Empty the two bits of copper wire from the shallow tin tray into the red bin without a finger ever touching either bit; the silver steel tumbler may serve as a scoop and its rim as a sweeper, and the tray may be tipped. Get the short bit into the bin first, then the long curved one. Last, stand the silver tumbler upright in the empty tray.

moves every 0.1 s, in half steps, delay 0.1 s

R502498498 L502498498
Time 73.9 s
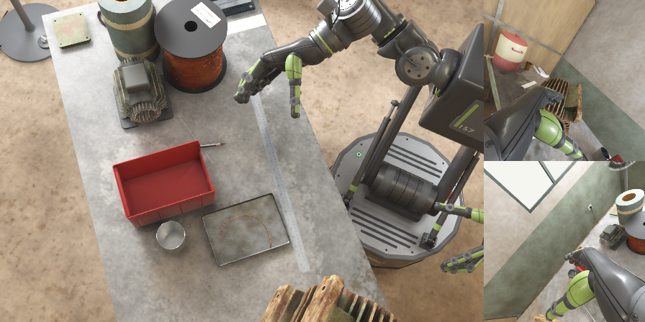C569 R519708359470539413417534544096t515488623i521606624m504606625r487607622l472604602e552718455 L608739306405530501502505600096t515512623i521394624m504394625r487393622l472396602e699766284

Rm500498500
Ri498500500m500481499r500489501l500498501
Ri496500500m500456485r500458494l502476507 L502500500
Ri495500500m502446462r502437467l506446496
Rm502461457r503451448l507440468
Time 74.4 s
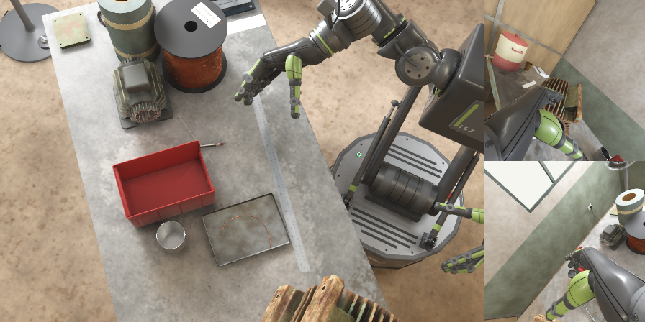C569 R519708359470539413417534544091t515488623i519605624m504582622r487588622l472596606e552718455 L608739306405530501502505600096t515512623i521394624m504394625r487393622l472396602e699766284

Ri498500500m502484471r502479458l505464455
Rl501490466
Rm500499494l500501485
Rm500500495r500500498
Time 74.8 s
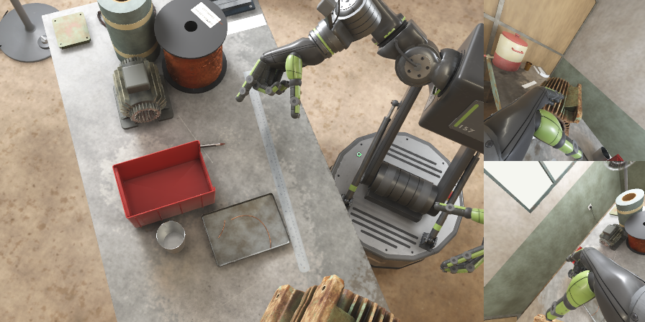C569 R519708359470539413417534544072t515488623i515605624m506544579r490539571l479538566e552718455 L608739306405530501502505600096t515512623i521394624m504394625r487393622l472396602e699766284

R502494500r500500498l500501497 L502494498
R502484500r500500498e500488500 L502484498e498486500
R502472498r500500498e500474500 L502472500e500472500
R502460498e500462500 L502460500e500462500
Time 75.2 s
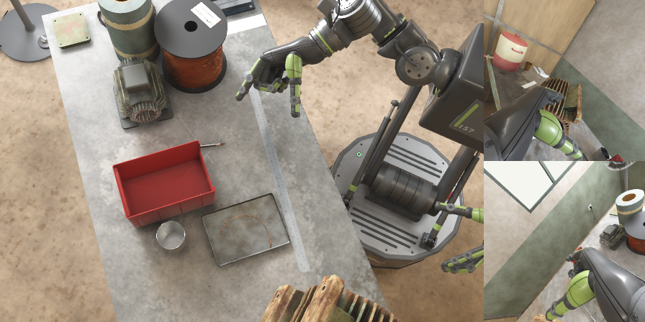C569 R519706359470539413417534544072t515488623i515606624m506544574r490539568l478539560e552717455 L608738306405530501502505600096t515512623i521394624m504394625r487393622l472396602e699765284

R502450498r500501499l501500500e500456500 L502452498e496456499
R502446498r500501499e502454498 L502450498e496454499
R502454498e502458500 L502454498e496456499
R504458501e500462500 L502458500e498460500
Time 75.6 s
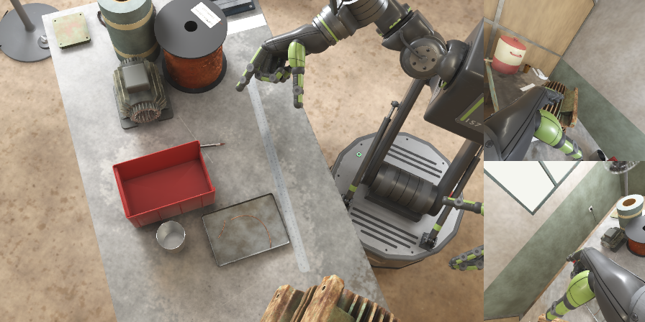C569 R519697359470539413417534544072t515488623i515606624m506544574r490540567l479539560e552707455 L608728306405530501502505600096t515512623i521394624m504394625r487393622l472396602e699755284

R504458501e498462500 L502458500e498460500
R502456498e498460500 L502458500e500460500
R502458498e500460500 L502458498e500460500
R502458498e500460500 L504458499e500460500
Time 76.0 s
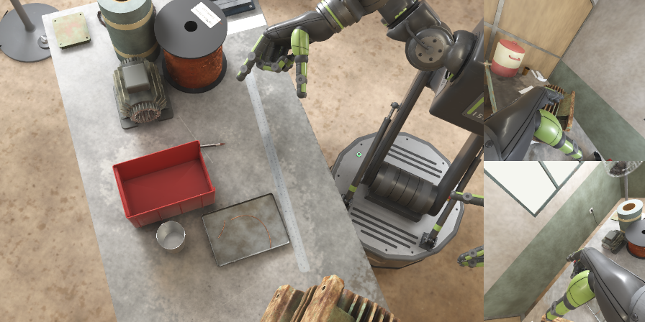C569 R519688359470539413417534544072t515488623i515606624m506544574r490540567l479539560e552698455 L607719306405530501502505600096t515512623i521394624m504394625r487393622l472396602e698746284

R504458501e500462500 L504458501e500460500
R504456501e498462500 L502458500e500458500
R504458501e498462500 L502460500e500460500
R502458500e500460500 L502458500e500460500
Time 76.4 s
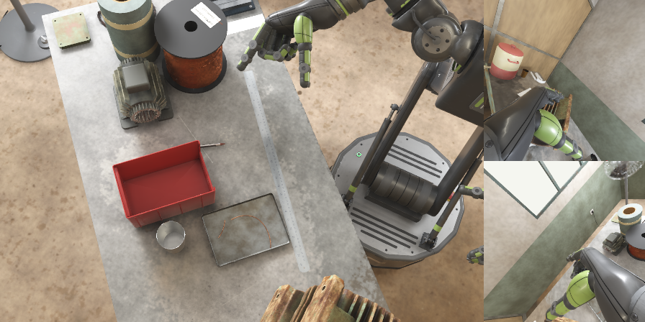C569 R519679359470539413417534544072t515488623i515606624m506544574r490540567l479539560e552689455 L608710306405530501502505600096t515512623i521394624m504394625r487393622l472396602e698737284

R502460500e498462500 L504460501e500460500
R504464501e496468501 L504466501e504464501
R504478499e496480501 L502480500e504478503
L502492500
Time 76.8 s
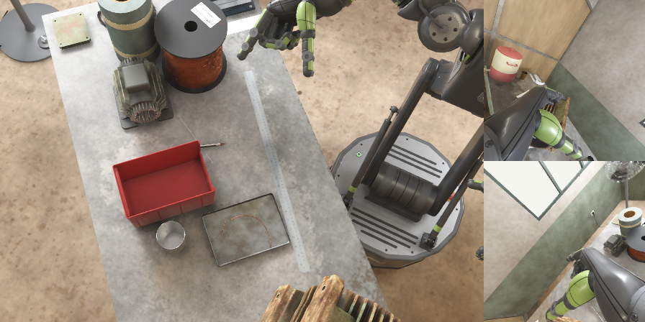C569 R519671359470539413417534544072t515488623i515606624m506544574r490540567l479539560e552681455 L608702306405530501502505600096t515512623i521394624m504394625r487393622l472396602e699729284

hold
R504496503
hold
hold
